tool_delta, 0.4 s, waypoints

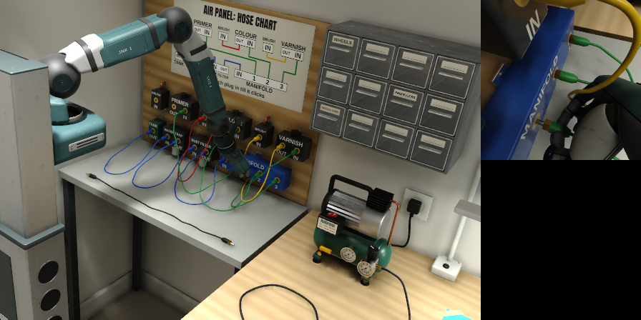R 72 820 1611, -4 73 68, 69 51 -51, 2, tips 18 34 106, 19 58 109, 7 44 65. Camera 897, 4 43 90, 100 -10 0

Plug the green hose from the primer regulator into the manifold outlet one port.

R503500502500498502498t502518491i503483489m500500498
